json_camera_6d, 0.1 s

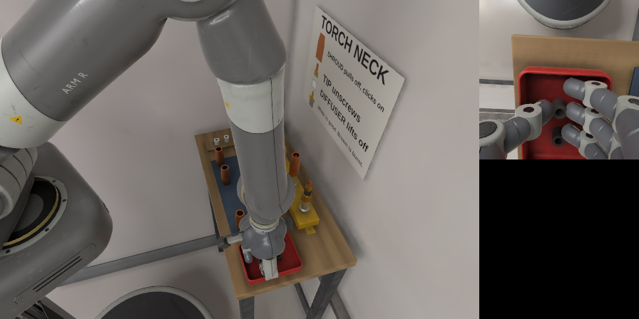R 55 246 756, 3 69 73, -27 -70 67, 13, tips 0 -18 175, 30 13 177, 0 17 178, -30 15 177. Base. Camera 1611, -3 -69 -73
{"arm": {"position": [0.055, 0.246, 0.756], "rotation": [-0.963, 0.214, -0.162, -0.267, -0.696, 0.667], "gripper": 0.013, "thumb": [0.000, -0.018, 0.175], "index": [0.030, 0.013, 0.177], "middle": [0.000, 0.017, 0.178], "ring": [-0.030, 0.015, 0.177]}, "base": [0.000, 0.000, 0.000]}

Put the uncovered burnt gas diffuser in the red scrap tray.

{"arm": {"position": [0.055, 0.246, 0.756], "rotation": [-0.961, 0.220, -0.168, -0.275, -0.694, 0.666], "gripper": 0.010, "thumb": [0.000, -0.018, 0.175], "index": [0.030, 0.014, 0.177], "middle": [0.000, 0.017, 0.178], "ring": [-0.030, 0.015, 0.177]}, "base": [0.000, 0.000, 0.000]}
